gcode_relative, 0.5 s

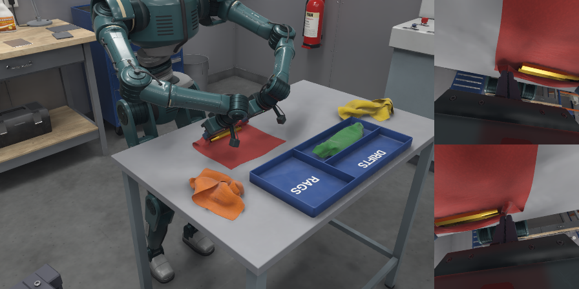R 365 -87 39, -70 0 -72, 0 -100 0, 1. L 365 93 41, -68 -1 -73, 1 -100 1, 2. Base. Camera 1268 -837 665, -65 57 -49, 67 75 -2

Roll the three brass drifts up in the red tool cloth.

T1 G91 G1 X6.0 Y0.2 Z-5.7 A0.1 B2.6 C0.1 S0.0
T2 G91 G1 X7.3 Y0.3 Z-6.7 A0.1 B3.1 C0.1 S0.0
